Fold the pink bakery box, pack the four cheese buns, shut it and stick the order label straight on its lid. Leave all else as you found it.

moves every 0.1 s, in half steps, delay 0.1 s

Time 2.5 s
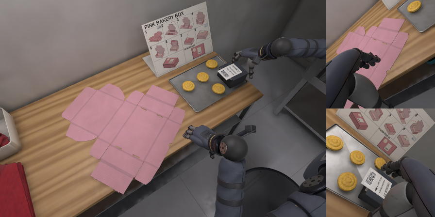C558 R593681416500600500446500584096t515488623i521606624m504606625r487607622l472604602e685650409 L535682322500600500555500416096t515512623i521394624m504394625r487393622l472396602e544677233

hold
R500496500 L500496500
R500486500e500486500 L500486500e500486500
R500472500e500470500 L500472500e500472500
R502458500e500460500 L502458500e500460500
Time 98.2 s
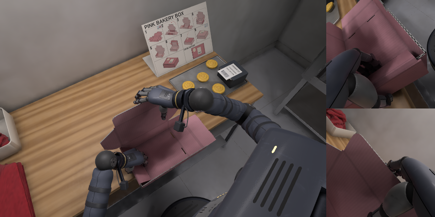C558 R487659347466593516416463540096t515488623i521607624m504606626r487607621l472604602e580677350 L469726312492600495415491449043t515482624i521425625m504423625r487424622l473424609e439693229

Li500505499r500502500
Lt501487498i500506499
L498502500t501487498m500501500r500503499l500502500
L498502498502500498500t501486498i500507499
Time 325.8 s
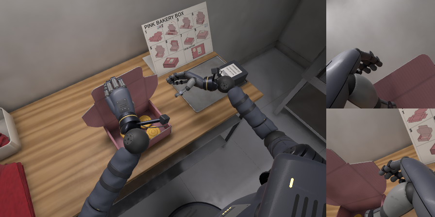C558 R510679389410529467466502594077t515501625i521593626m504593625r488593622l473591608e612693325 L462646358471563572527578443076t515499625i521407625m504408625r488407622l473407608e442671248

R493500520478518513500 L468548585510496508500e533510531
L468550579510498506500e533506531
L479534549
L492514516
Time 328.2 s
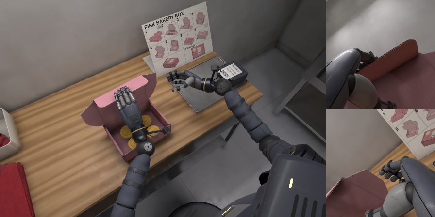C558 R509679395404514475478516596077t515501625i521593626m504593625r488593622l473591608e608696323 L462676368459530586512595473078t515499625i521405625m504405625r488406622l473407608e461692242

L511534470484500490500l500501501
L519496455484498492500i499505500m500505500r500502500l500498499e493512468
L522468437484500490500r500503500l500496498e479506459
L518458420482504485500i499504501m499506500e467500453
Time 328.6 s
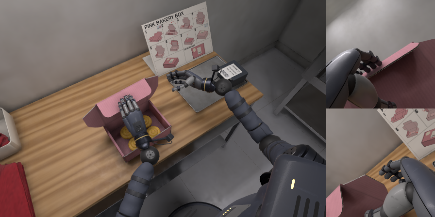C558 R509679394404514475478515596077t515501625i521593626m504593625r488593622l473591608e608696323 L466680361461539583516592464079t515499625i521406625m504404625r488406622l472410609e461695237

L511460408480506483500r500501500e458492447
L503462400479508481500e450484443
L500472422482506485500i500501500r500499500e459484455
L501486462i500499500m500499500
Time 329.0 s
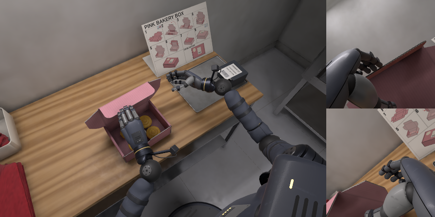C558 R509678394404514475477515596077t515501625i521593626m504593625r488593622l473591608e608696323 L469672342469555578525584451075t515499625i521409626m504409625r488408622l473410609e452693226

Li500498500
Lm501498500
hold
hold
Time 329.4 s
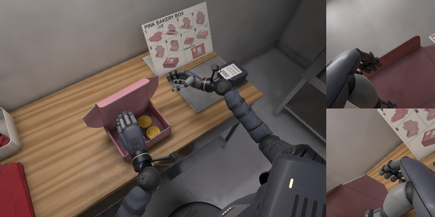C558 R509679394404514475478516596077t515501625i521593626m504593625r488593622l473591608e608696323 L469670337472558576527581448076t515499625i521408626m504408625r488407622l473410609e450692223

Lm500499500
L500498498
hold
hold
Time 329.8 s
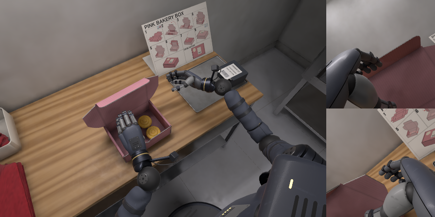C558 R509679394404514475478515596077t515501625i521593626m504593625r488593622l473591608e608696323 L469670337472558576527581448076t515499625i521408626m504407625r488407622l473410609e450692223

L500500500
hold
L496500498498502496500
L470502483491508478500
L445504468485516462500
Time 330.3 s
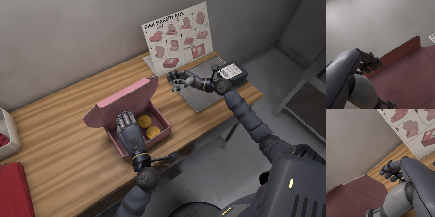C558 R509679395404514475478516596077t515501625i521593626m504593625r488593622l473591608e608696323 L467670336478562575531577445076t515499625i521408626m504407625r488407622l473410609e447691221

L431504460481518453500e424438434
L429504460481518451500
L433504468483516449500
L437508476490512448500
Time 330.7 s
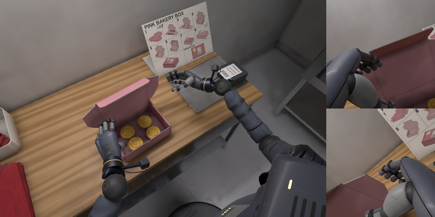C558 R509679394404514475478515596077t515501625i521593626m504593625r488593622l473591608e608696323 L454672327512573567547556431076t515499625i521408626m504407625r488407622l473410609e433677207

L438510488498504446500
L438512498504496446500
L440514506508492446500
L444516510508490446500
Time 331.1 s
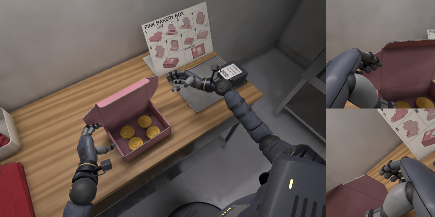C558 R509679394404514475478515596077t515501625i521593626m504593625r488593622l473591608e608696323 L441674327539562568565534432076t515499625i521408626m504407625r488407622l473410609e430673199

L444516512510488446500
L444516512510486446500
L444516512510486446500e500500504
L446516512510488448500e498496506
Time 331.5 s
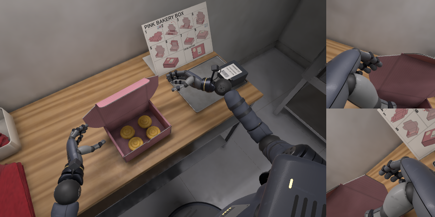C558 R509679394404514475478515596077t515501625i521593626m504593625r488593622l473591608e608696323 L431676329552541575579512440076t515499625i521408626m504407625r488407622l473410609e431674199

L446516512510488448500
L452516511509488450500
L470508507507492468500
L490502502
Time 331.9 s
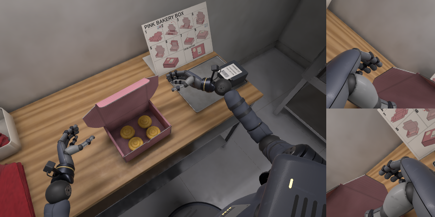C558 R509679394404514475478516596077t515501625i521593626m504593625r488593622l473591608e608696323 L420678332555514582583485447076t515499625i521408626m504407625r488407622l473410609e431673201

L500500500
hold
hold
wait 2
L502500500
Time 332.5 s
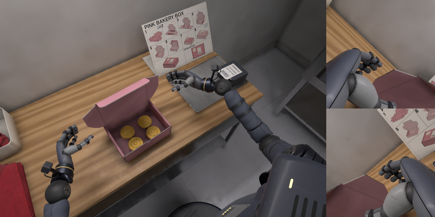C558 R509679394404514475478516596077t515501625i521593626m504593625r488593622l473591608e608696323 L420678332555514582583485447076t515499625i521408626m504407625r488407622l473410609e431674201

hold
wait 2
Lt504498501i501497499
Lt531480500i502484495m500490501r499496500l499495498
L500500500t553453487i503470489m500470497r498484498l497491496
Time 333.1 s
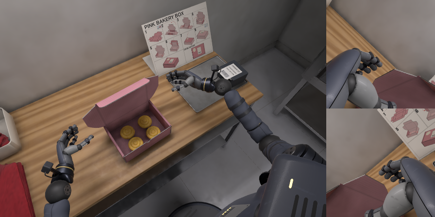C558 R509679394404514475478515596077t515501625i521593626m504593625r488593622l473591608e608696323 L420678332555514582583485447076t518498625i521406625m504407625r488407622l473410609e431674201

Lt552429468i504463482m500456489r497469492l493483491
Lt520421454i504468480m500453478r496461483l489474483
Lt489438460i503481485m500472484r497466479l490476482
Lm500487490r498480485l493482484
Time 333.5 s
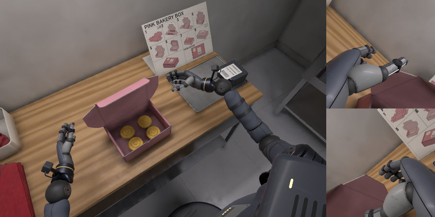C558 R509679394404514475478515596077t515501625i521593626m504593625r488593622l473591608e608696323 L420678332555514582583485447044t576420589i526365606m504357612r484370611l465390599e431674201

Lt487487492i501494493m500493494r499490490
Lt494496498
Rt504502500i500503499m500501500 Ll499498497
Rt532521499i501516495m500509500r500504500l499504499
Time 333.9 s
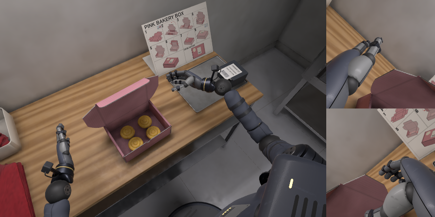C558 R509679394404514475478515596077t515501625i521593626m504593625r488593622l473591608e608696323 L420678332555514582583485447030t557397575i527357597m504347603r483356598l460378587e431674201

Rt553547487i503532488m500528498r499516498l496509496 Lt499499499l500500499
Rt552571468i505540479m500550485r497536488l493517491 Ll500500499
Rt519579454i505533478m500544482r495542480l490524483 Ll500500499
Rt488562460i503519484m501528484r496533480l491522482 Ll500500499
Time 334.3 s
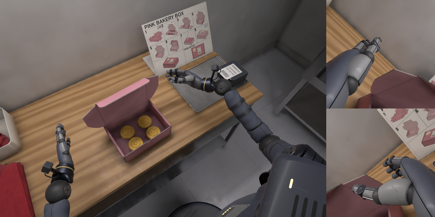C558 R509679394404514475478516596061t575555606i525629611m504631619r486618616l468604603e608696323 L420678332555514582583485447029t555396574i527357597m504347603r483355597l461380589e431674201

Ri501510490m501511491r498516488 Ll499497496
Rt489511493m500507493r499508493
Rt494504499m500505495l499502497 Ll499496495
R476502499500502502500t497502500 L511502518
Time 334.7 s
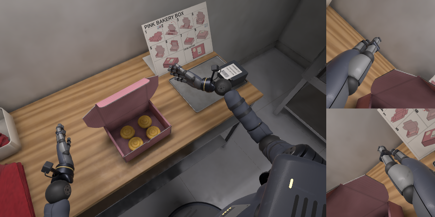C558 R509679394404514475478515596031t558602575i527643597m504651605r483644598l461622587e608696323 L420678332555514582583485447029t555396574i527357597m504347603r483355597l461380589e431674201

R432504496500508502500r500501499e440520496 L532504555
R400506495502514502500t499501499r500501498 L546506581502500500500
R390506495502514502500 L547508587504500500500
R410504487502512502500t501500499 L546506569
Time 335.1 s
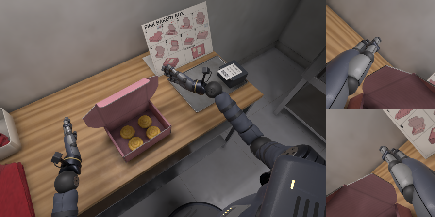C558 R496679394403513481483515597030t555604575i527643597m504653602r482646597l461622586e597699322 L426679342555513582583485447029t555396574i527357597m504347603r483355597l460380589e434679211

R445500476t500500499r500501498 L543500539
R473498473500504500500 L542498511
R487498482 L542500493
R494500492r500502497 L548502487500494500500
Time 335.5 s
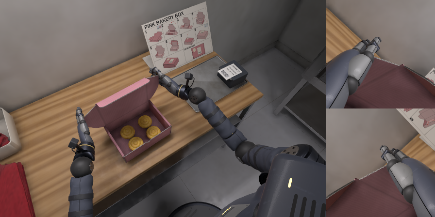C558 R482680390402512486488514598030t555604574i527643597m504653602r483643600l460622585e584702318 L435680352555512582583486446029t555396574i527357597m504347603r483355597l460380588e442685221

L558504490500488500500l500498497
R496500496 L566504504502480500500l500498497
Rr500502497 L567504524502470498500e635568548
R498502494 L557504538502468496500l499499497e628546560
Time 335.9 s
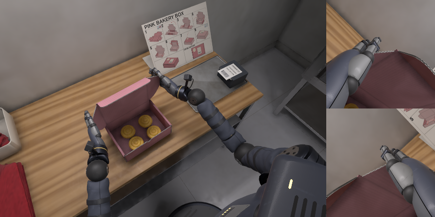C558 R482680389402513487489514598030t555604574i527644597m504653602r483644599l460622585e583703317 L447681351544514589590487457029t555396574i527357597m504347603r483355597l461378586e464701225

R502502492498496500500 L543504541502472498500l499499497e602524557
R507502480500490500500r499502496 L527504533502480498500l499499496e567508542
R513502466500484500500r499502496 Ll499499496
R509502452r499502496 Ll499499497
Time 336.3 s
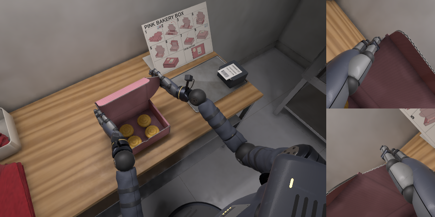C558 R483680387402513483484513598030t555604574i527644597m504653602r483644599l460622585e588702318 L454681358527513595596486475029t557396573i527357597m504347603r483355597l460377585e479704234

R496504442500502500500r499502495 L502502502t498500502i500500501m500499499l499499497
R476506441498516502500r499503494e466532429 Ll500500501
R454506447498526502500r499503494e438530418 Lt497500502m500503502r500501502l500501502
R441506454498530502500r499503493e424520424 Lt498500501m500503502r500501502l501501503
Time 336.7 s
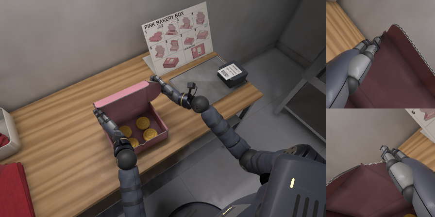C558 R483680376401513489490513599030t555604574i527644597m504653602r482646596l460623585e582708305 L453681358526513596596487476033t557397575i527353593m504345600r483354595l460376582e479704234

R439504466498528502500r499504493e424510436 Li499504504m500502501r500502503l500499499
R453502481500520500500l499500500e441502456 L506502504500502500500t497499500i499504504l500500501
R474502491500508500500t500500501r501498503e471500481 Lt496498500i499503503r499501501l500501502
Rt497500502r501495507e492500496 Ll500502503
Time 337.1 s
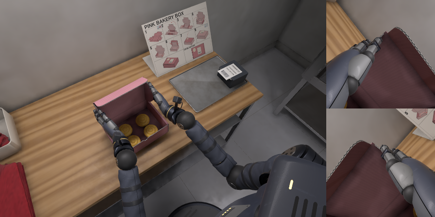C558 R472681371401513506508513599030t557604573i526644597m504653602r481650590l460623585e570709295 L453681358526513596596487476031t557397575i527356595m504347602r483355597l460375582e480704234

Rt499500502r501495507 Li500503503
Rt497500502l500499501 Lt498499500m500499500r500501501l500501501
Li500503504r500502502l501501501
R494502498496498504500e506500506 L510500504502502496500i500503504l501502502
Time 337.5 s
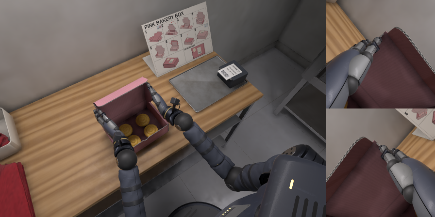C558 R472681371401513507508513599031t558603574i527644597m504653602r482645597l460623584e570709295 L453681358526513596596487476030t557397575i527356595m504347602r482355597l460376584e480704234

R490498492494494510500t497501501i501499501l501499502e514500514 L516496506508502492500l501503503e502500500
R496498486491490522500t496501501r500499501e532502513 L522494499518504485500t498499499i500504504e502506484
R513498476491490540500m500501499r500499502e558506504 L527494481535508477500t498499499e519516465
R527494471485488550500t497501500i500497504r500499502l500498502e574506502 L525492465543514469500t497499499i500505506l500503503
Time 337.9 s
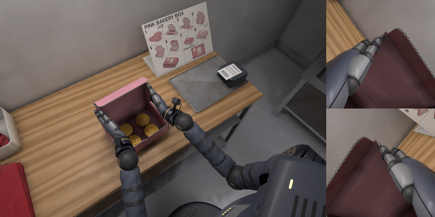C558 R472680370400502504504517598032t556603575i528645594m505655600r483647594l461625583e577710296 L455680357526502596595483474031t555396574i527355595m505345600r483353595l460377584e482706230

R537490473476482551500t500501499i499496504m499499501r499498503e578500510 L519488457543518461500t499500500m499502502l500503503
R541488479469474533500r498496505e581490534 L511484458525524461500t501500500i499504504l500502503
R539486481466468505500t501500499m497497503l499497503e594474575 L507482460495532468500
R529488481471464479500t501500500i499498502m496497503r496494507l500497503e589458603 L509484466471536479500i498501501m498503503r497506508e353454452
